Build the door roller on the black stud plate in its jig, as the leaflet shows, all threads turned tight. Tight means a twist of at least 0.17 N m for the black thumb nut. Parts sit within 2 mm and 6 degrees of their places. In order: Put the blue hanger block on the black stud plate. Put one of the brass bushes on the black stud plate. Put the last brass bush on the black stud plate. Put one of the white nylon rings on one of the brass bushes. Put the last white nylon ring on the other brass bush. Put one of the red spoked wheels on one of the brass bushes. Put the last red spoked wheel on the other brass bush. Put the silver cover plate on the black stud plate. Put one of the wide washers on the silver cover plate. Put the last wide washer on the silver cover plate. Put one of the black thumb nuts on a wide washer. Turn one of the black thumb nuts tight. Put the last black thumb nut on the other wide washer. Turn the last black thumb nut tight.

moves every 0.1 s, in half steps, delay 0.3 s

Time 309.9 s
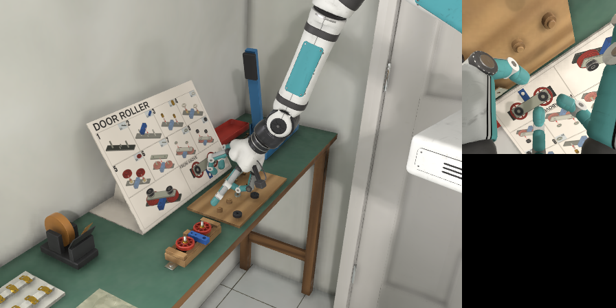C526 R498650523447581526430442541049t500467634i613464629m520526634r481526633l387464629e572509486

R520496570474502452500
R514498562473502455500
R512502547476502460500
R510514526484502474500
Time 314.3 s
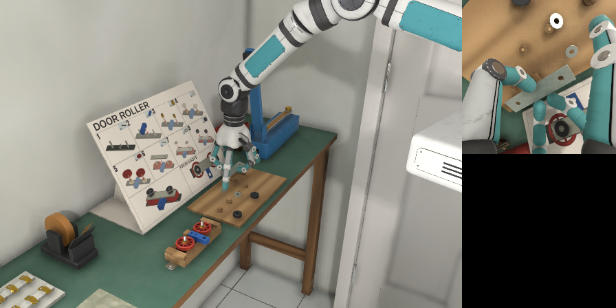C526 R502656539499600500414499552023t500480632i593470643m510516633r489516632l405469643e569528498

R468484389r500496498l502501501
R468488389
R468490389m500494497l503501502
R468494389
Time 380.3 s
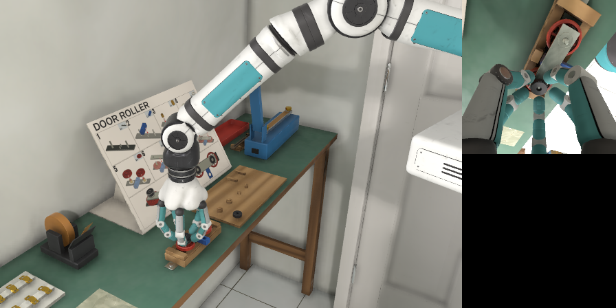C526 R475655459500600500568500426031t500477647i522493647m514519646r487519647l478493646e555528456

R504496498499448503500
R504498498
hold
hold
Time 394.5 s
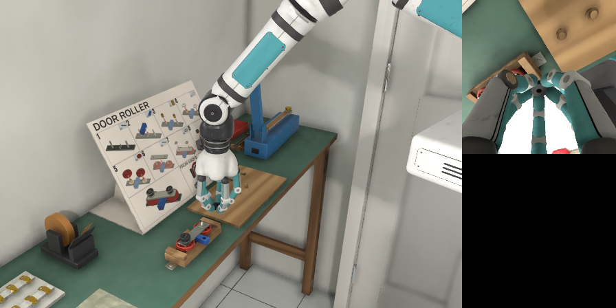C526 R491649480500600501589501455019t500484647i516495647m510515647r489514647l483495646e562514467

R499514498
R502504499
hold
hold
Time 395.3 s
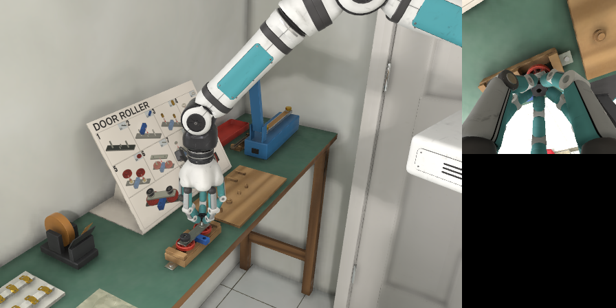C526 R484652474500600500594500467019t500484647i516495647m510514647r490514647l483495646e559520464

R502504499
R502506499
hold
hold
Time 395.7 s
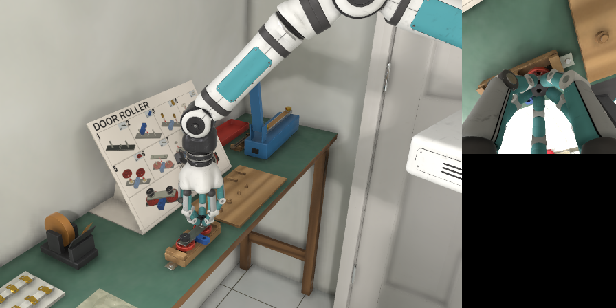C526 R484654474500600500594500467019t500484647i516495647m510514646r490514647l483495646e558521464

hold
R504498500500514500500t500509495i489506494m493489494r507488493l510503495
R504498500500534500500t500510494i488506493l511504494
R504498500501566502500m493489493r508487492
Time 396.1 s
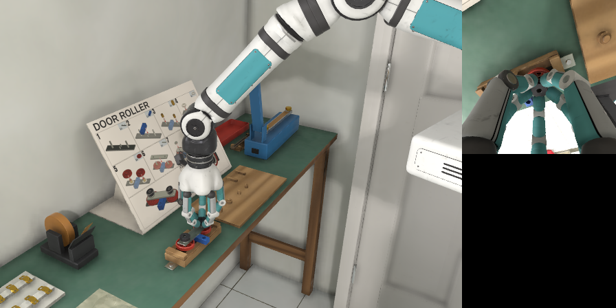C526 R484654474500600500594500467019t500484647i516495647m510514647r490514647l483495646e558522464

R504498500501592502500t500510495
R504496500498602501500
R503498501498604501500
R503498501500604500500
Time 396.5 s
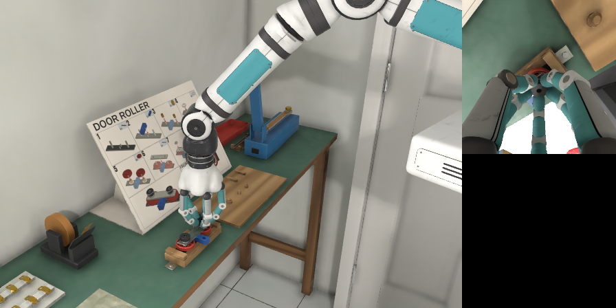C526 R484655474500600501570501428019t500484647i516495647m510514647r490514647l483495646e558522464

R502496499500604500500
R504498498500604500500
R504498498500604500500
R504498498500604500500
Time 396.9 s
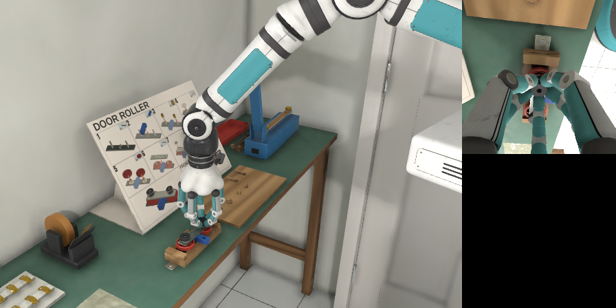C526 R484655475500600500509500400019t500484647i516495647m510514647r490514647l483495646e558522464

R502498499500606500500
R502498499500606500500
R504498498498604501500
R502498499498604501500
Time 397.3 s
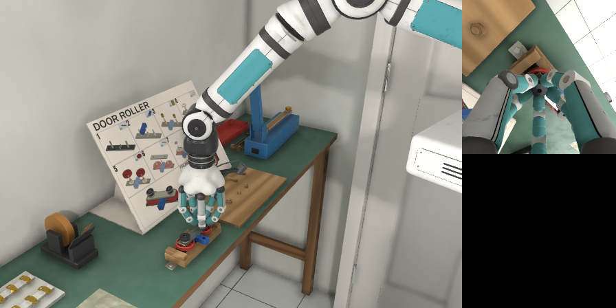C526 R484655474500600500428500430019t500484647i516495647m510514646r490514647l483495646e558522464

R502498499500604500500
R502498499500604500500
R502498499500606500500
R502498499500606500500
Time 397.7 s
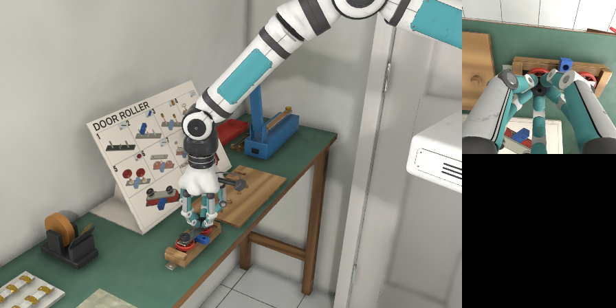C526 R484655474500600500400500492019t500484647i516495647m510514646r490514647l483495646e558522464

R502498499500604500500
R502498499501604502500
R500498500501604502500
R500498500500604500500
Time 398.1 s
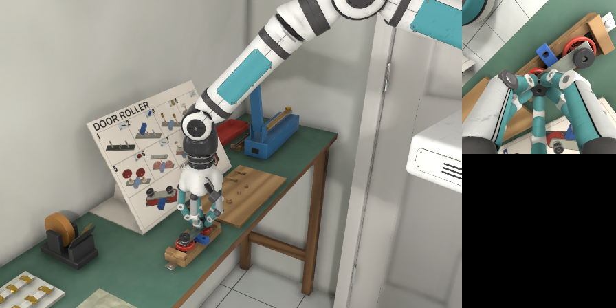C526 R484655474500600500424500565019t500484647i516495647m510514646r490514647l483495646e558522464

R500498500498606501500
R502498499498606501500
R503498501500604500500
R503498501500604500500
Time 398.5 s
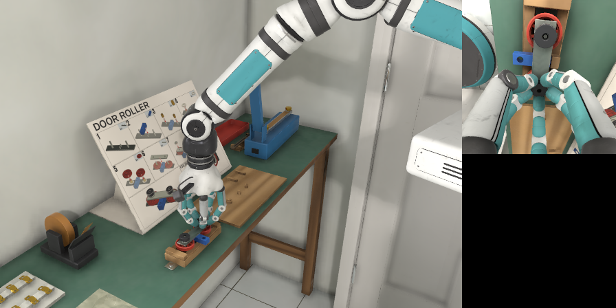C526 R484655474500600500502500600019t500484647i516495647m510514646r490514647l483495646e558522464

R503498501500604500500
R503498501500604500500
R503498501500604500500
R503498501500604500500
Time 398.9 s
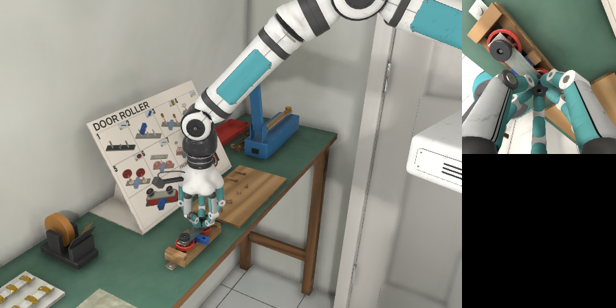C526 R484655474500600500565500576019t500484647i516495647m510514646r490514647l483495646e558522464

R503498501500578500500
R503498501501536502500
hold
R503498501500500500500i488507493m493489494r507486492l510504495
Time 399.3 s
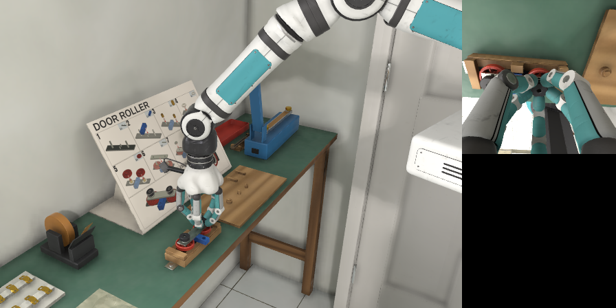C526 R484655474500600500600500506019t500484647i516495647m510514646r490514647l483495646e558522464

hold
Ri489507494m493490494r507487493
R503498501500498500500t500505498i495503497m497495497r504494497l505502498
R504498500500494500500t500499500i500499500m501500500r501500500l501500500
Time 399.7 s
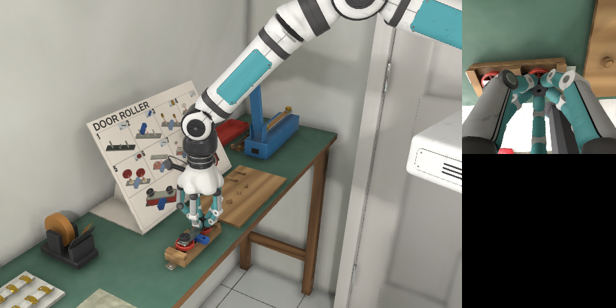C526 R484655474500600500600500502019t500484647i516495647m510515647r489514647l483495646e558522464

R504498498500484500500i501499500r500501500l500500499
R502498499500472500500m501500500l499500500
R503498501500448500500t500500499i501500499m501500499r500501499l499500499
R503498501501418502500t500499499i501499499m501501499r500502499l498500499
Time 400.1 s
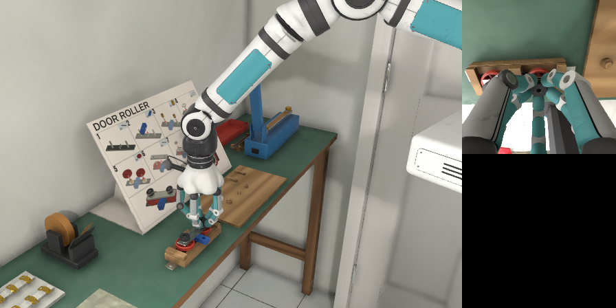C526 R484655474500600500600500508022t500482647i517495647m511516647r488515648l482494647e558522464

R504498498501402502500t500494499i505498500m503504499r498504499l495499499
R504496498500396500500i504498500m503504500r498504499l495499500
R502496499500396500500m502502501r498502500
R503498501500396500500t500499500r500501500l499500501
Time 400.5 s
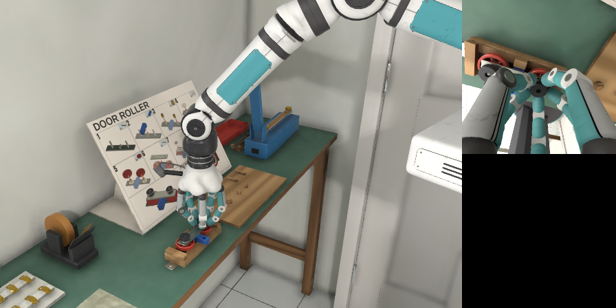C526 R484655475500600500586500551024t500481647i518494646m511516646r488516647l481494646e558522464

R503498501500396500500l501500500
R503498501500396500500l502500500
R502498499500396500500r500499500l501500500
R502498499500394500500
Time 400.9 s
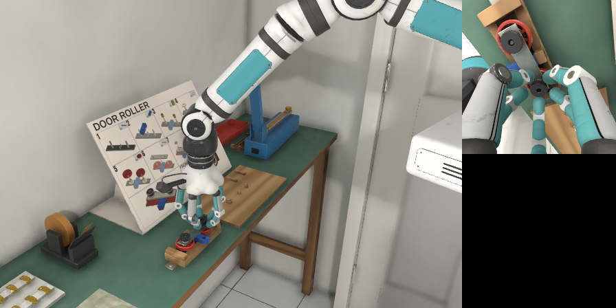C526 R484655474500600500525500597032t500476646i522493646m514519647r486519647l477493646e558522464

R502496499500394500500
R504496500500396500500
R504496500500396500500
R502498499500396500500
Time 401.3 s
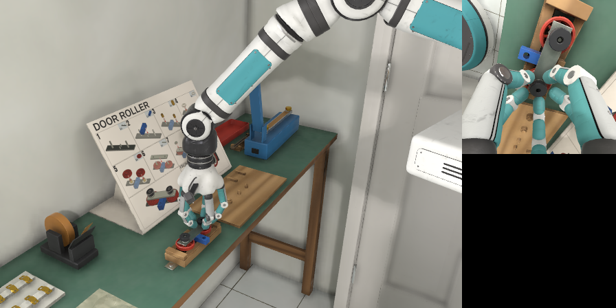C526 R484655474500600500449500586031t500476646i522493646m514519647r486519647l478493646e558522464

R502498499500396500500
R502498499500396500500
R503496501501396502500
R504498500501396502500
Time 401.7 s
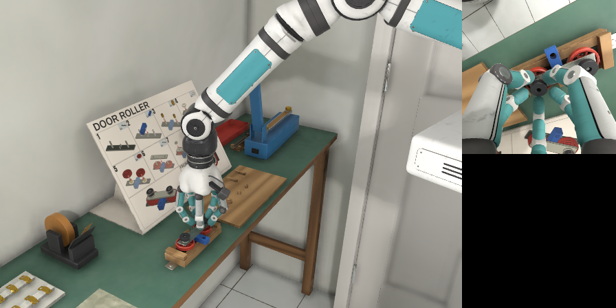C526 R484655474500600500401500515031t500476646i522493646m514519647r486518647l478493646e558522464

R504498500500396500500
R502496499500396500500
R502496499500396500500
R502498499500394500500
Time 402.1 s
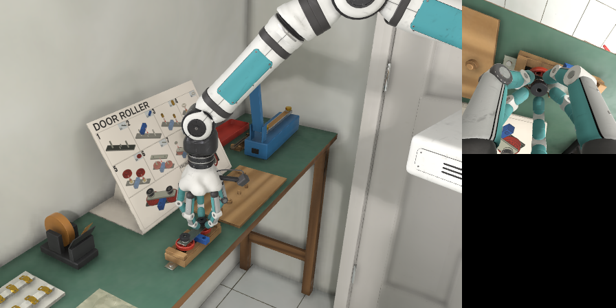C526 R484655474500600500419500441031t500476646i522493646m514519647r486518647l478493646e558522464

R502498499500394500500
R504498500501396502500
R504498500501396502500
R503496501502396499500
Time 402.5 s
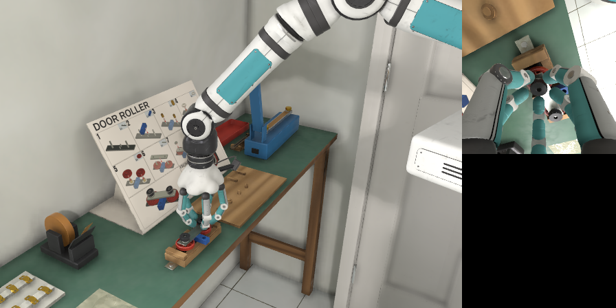C526 R484655474500600500485500401031t500476646i522493646m514519647r486518647l478493646e558522464

R502496499502396499500
R502498499500396500500
R502498499500396500500
R504496500500408500500
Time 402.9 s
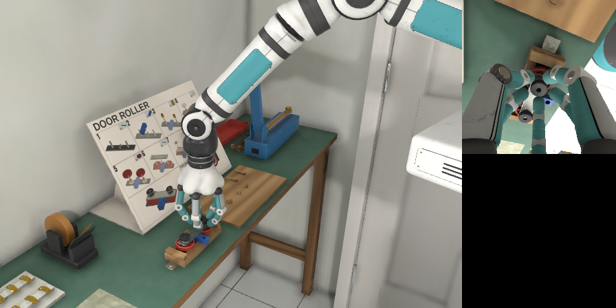C526 R484654474500600500559500420031t500476646i522493646m514519647r486518647l478493646e558522464

R504496500500448500500
R503498501498484501500
hold
hold
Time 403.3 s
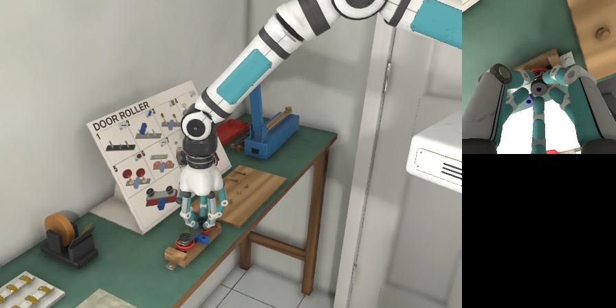C526 R484654474500600500595500469031t500476646i522493646m514519647r486518647l478493646e558522464

R502496499501504502500t500502500i498501500m498497499r502498500l502501500
R502496499501508502500t500504500i496502500m497495499r503496500l504501500
R504498498500514500500m497495500r503496500
R504498500500520500500t500504500i495502500m497496500r503496500l504501500
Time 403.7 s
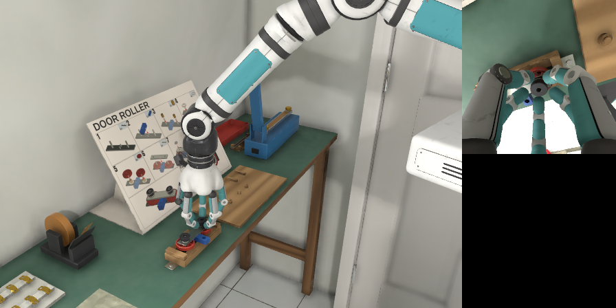C526 R484655474500600500595500469030t500477646i522493646m513519647r486518647l478493646e558522464

R503498501500534500500t500504500i495501500m497496500r503496500l504502500
R502498499500550500500t500504500i500500499m500500499r504496500l504502500
R502498499500574500500t500501499i497502498m497497498r502497498l503501499
R502498499500592500500t500504497i492504495m494493495r505492495l507501496
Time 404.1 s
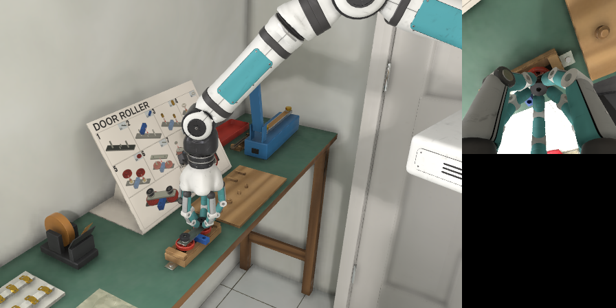C526 R484654474500600500589500454021t500481647i518494647m511514647r489515647l482494647e558522464

R503498501500600500500t500507495i487506493m491489493r506489492l511502493
R503498501500602500500t500508496i487506493r506489492l511502493
R503498501500602500500r506489493
R502496499500602500500
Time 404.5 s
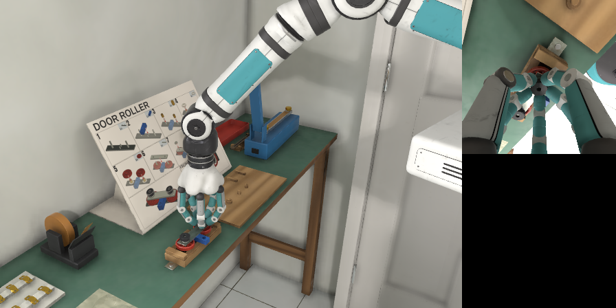C526 R484655474500600500543500410019t500482646i517494646m510514646r491514647l483495646e558522464

R502496499500604500500
R502496499500604500500
R503498501500602500500
R503498501501602502500
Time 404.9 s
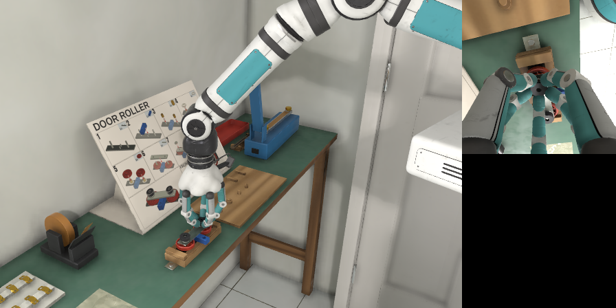C526 R484655474500600500468500405018t500482646i517494646m510513646r490513646l483494646e558522464

R504496498501602502500
R504496498498602501500
R503498501498602501500
R503498501500602500500m494490494
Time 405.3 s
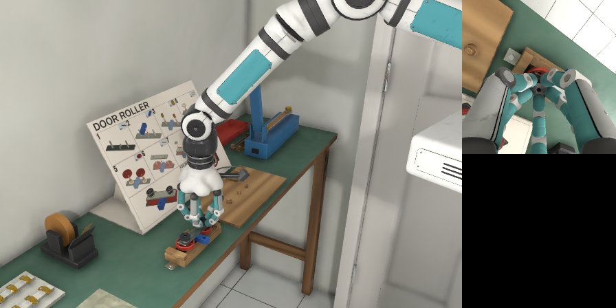C526 R484655474500600500411500454018t500482646i517494646m510513646r490513646l483494646e558522464

R503496501500602500500
R502498499500602500500
R502498499500602500500
R504496498500602500500
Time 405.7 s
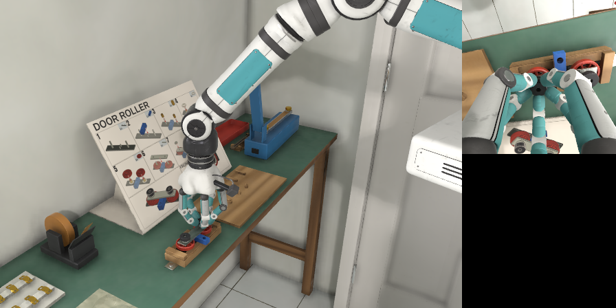C526 R484655474500600500404500529018t500482646i517494646m510513646r490513646l483494646e558522464

R504496498500602500500
R502498499501602502500
R502498499501602502500
R502496499498602501500
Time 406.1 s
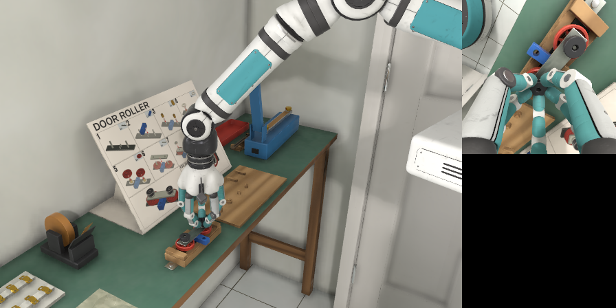C526 R484655474500600500443500582018t500482646i517494646m510513646r490513646l483494646e558522464

R502498499498604501500
R502498499500604500500
R504498498500602500500
R502498499500602500500i489506494m495489494
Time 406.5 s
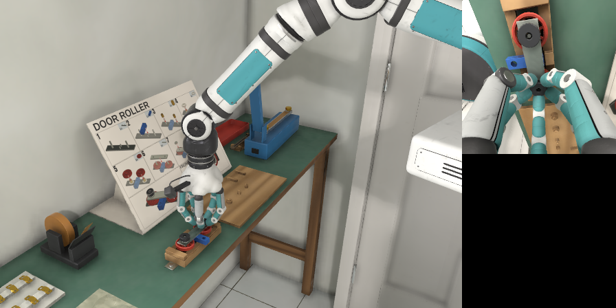C526 R484655474500600500526500597018t500482646i517494646m510513646r490513646l483494646e558522464

R502498499500602500500
R502498499500602500500
R502498499500602500500
R502498499500576500500
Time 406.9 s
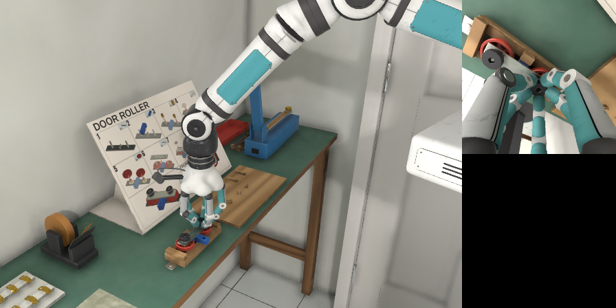C526 R484655474500600500586500551018t500482646i517494646m510513646r490513646l483494646e558522464

R502498499501534502500
hold
R502496499500500500500
hold
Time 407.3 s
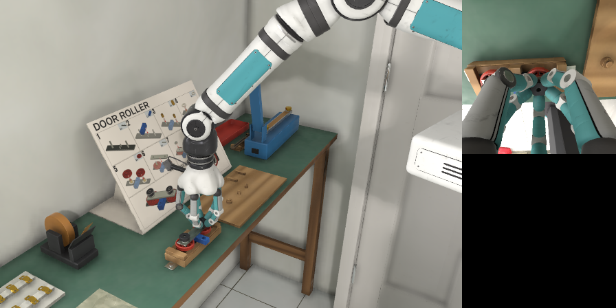C526 R484655474500600500600500500018t500482646i517494646m510513646r490513646l483494646e558522464

Rm494490494r506490494l510503495
R503498501500498500500t500504498i495503497m497495497r503495497l505501498
R503498501500494500500t500499500i500500501m500499500r500499500l500499500
R502498499500484500500i501500500m501500500r500501500
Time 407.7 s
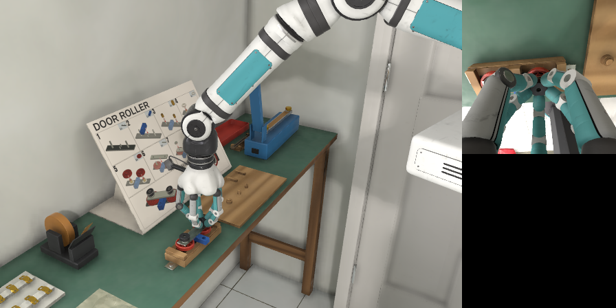C526 R484655474500600500600500500018t500482646i517494646m510513646r490513646l483494646e558522464

R502498499500472500500t500499500i501500500m501500500r500501500l499500500
R503498501500446500500i501500499m501500499r500501499
R503498501498418501500t500498499i501499499m501501499r499501499l498500499
R503498501498402501500t500497499i502499499m502502499r499502499l497499499
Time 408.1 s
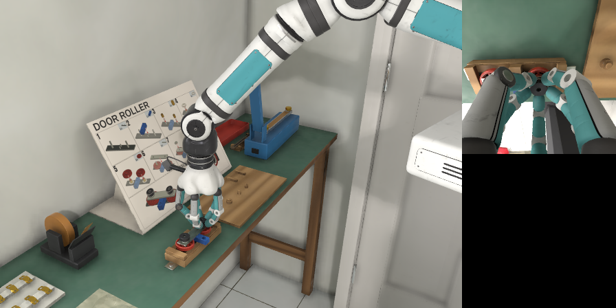C526 R484655474500600500599500512022t500481646i519494647m511515647r489515647l482493646e558522464

R504496498501396502500t500498500i502499500r499502500l498499500
R504496498501394502500i502499500r499502500
R502498499500394500500m501502501r498502501
R503498501500396500500t500499501l499500501
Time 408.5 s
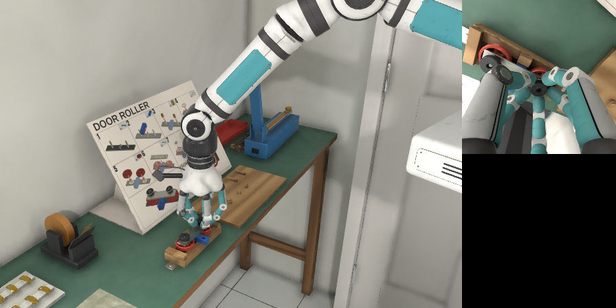C526 R484655474500600500569500572026t500478645i520494646m513516646r488516646l480493645e558522464

R503498501500396500500
R503496501500396500500m500501500
R503498501500394500500
R502498499500394500500
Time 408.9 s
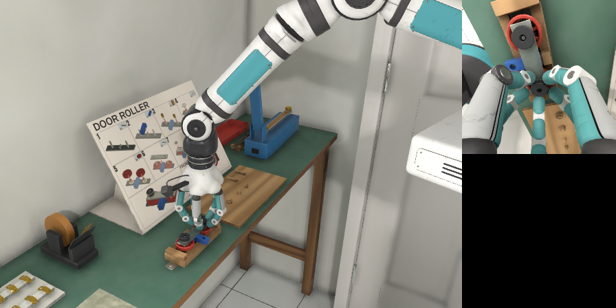C526 R484655474500600500497500600029t500477647i521493646m514518647r487518647l479493646e558522464

R504498498500396500500
R504498498500396500500
R503496501500394500500
R503496501500394500500
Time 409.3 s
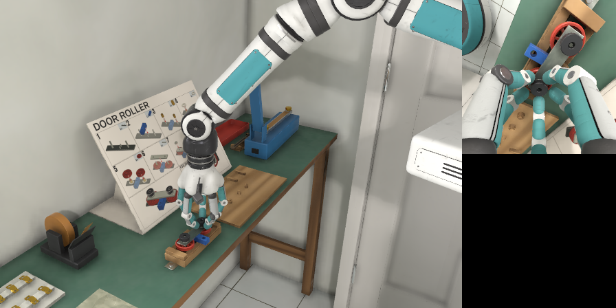C526 R484655474500600500427500568030t500477647i521493646m513519647r486518647l478493647e558522464

R503498501501396502500
R502498499501396502500
R502498499500396500500
R502496499500396500500
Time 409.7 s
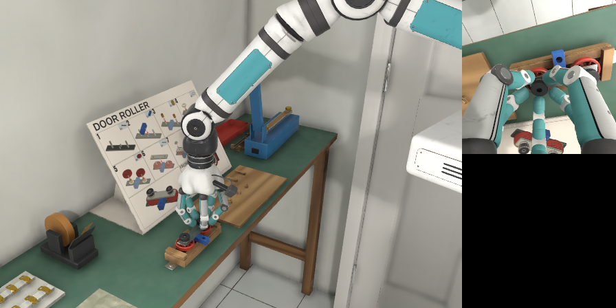C526 R484655474500600500400500496030t500477647i521493646m513519647r486518647l478493647e558522464

R504498500500394500500
R504498500500394500500
R503498501503396501500
R502496499501396502500
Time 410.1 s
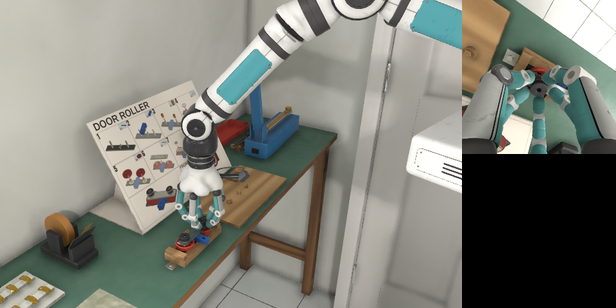C526 R484655474500600500433500426030t500477647i521493646m513519647r486518647l478493647e558522464

R502496499500396500500
R503498501500396500500
R503498501500394500500
R502498499500394500500
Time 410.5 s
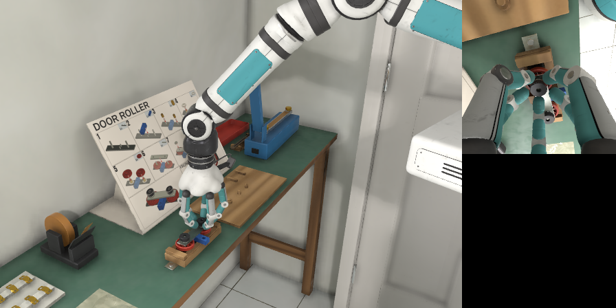C526 R484655474500600500505500400030t500477647i521493646m513519647r486518647l478493647e558522464

R502498499501396502500
R504498498501396502500
R504496500500408500500
R503496501500448500500
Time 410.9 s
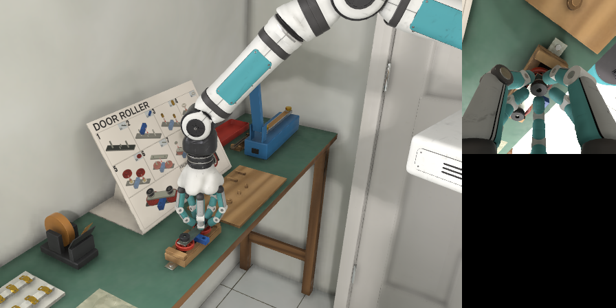C526 R484655474500600500575500433030t500477647i521493646m513519647r486518647l478493647e558522464

R503498501500484500500
hold
hold
R502496499500504500500t500503500i499501501m499498500r502498500l502501500
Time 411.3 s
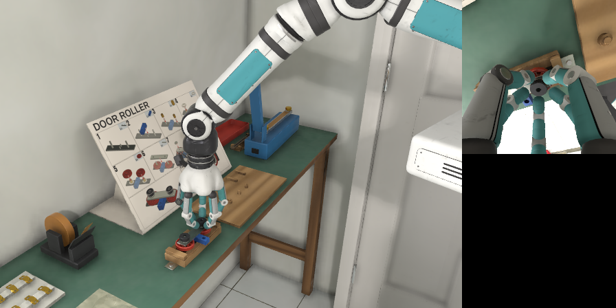C526 R484655474500600500596500471030t500477647i521493646m513519647r486518647l478493647e558522464

R502496499500508500500t500505500i496501501m497496500r503496500l505502500
R502498499501514502500t500505500r504496500
R502498499501520502500t500505500i494502500m497496500r504495500l505502500
R504498500500534500500t500501500i494502500m497496500r504495500l505502500
